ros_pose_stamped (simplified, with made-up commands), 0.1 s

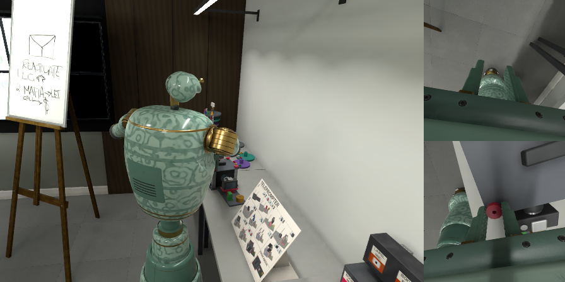R 514 43 155, 0 0 -100, 73 -69 0, 24. L 427 606 185, 0 0 -100, 69 -73 0, 35. Base. Camera -870 -686 919, 82 45 -35, 49 -87 4
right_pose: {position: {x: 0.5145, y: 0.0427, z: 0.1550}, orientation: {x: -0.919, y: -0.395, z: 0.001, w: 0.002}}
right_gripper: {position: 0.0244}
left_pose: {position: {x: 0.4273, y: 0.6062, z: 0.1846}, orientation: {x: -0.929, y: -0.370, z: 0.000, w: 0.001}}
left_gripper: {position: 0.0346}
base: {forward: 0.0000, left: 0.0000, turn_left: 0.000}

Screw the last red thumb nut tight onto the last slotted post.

right_pose: {position: {x: 0.5157, y: 0.0424, z: 0.1545}, orientation: {x: -0.986, y: -0.166, z: 0.000, w: 0.002}}
right_gripper: {position: 0.0127}
left_pose: {position: {x: 0.4279, y: 0.6061, z: 0.1844}, orientation: {x: -0.929, y: -0.370, z: 0.000, w: 0.001}}
base: {forward: 0.0001, left: 0.0000, turn_left: 0.000}
